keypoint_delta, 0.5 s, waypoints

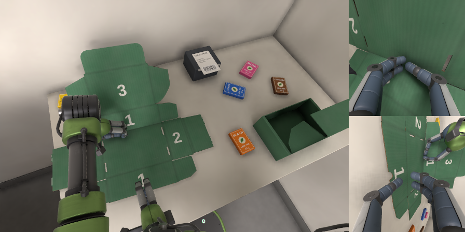R -48 581 67, -30 60 74, -23 -80 55, 16, tips 0 -17 146, 12 16 147, -12 16 147. L -154 620 254, 43 87 23, -85 48 -21, 1, tips 0 5 141, 12 -11 146, -12 -15 147. Base. Camera 636, 6 88 47, 100 -6 0

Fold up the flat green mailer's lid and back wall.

R496500499503505497502498503t500500500i500500500m500500500 L501512498459522489536480508t500543508i500496501m500500500 B500500500
